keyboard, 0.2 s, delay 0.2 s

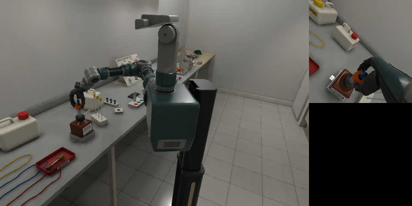R -414 521 1001, 0 100 0, -94 0 33, 35, tips 14 22 124, 23 71 125, 6 73 124, -10 43 56, -22 42 51. Base. Camera 745, 2 43 90, 100 -5 0

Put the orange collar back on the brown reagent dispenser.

> a2 e23 x15 middle 1 -1 0
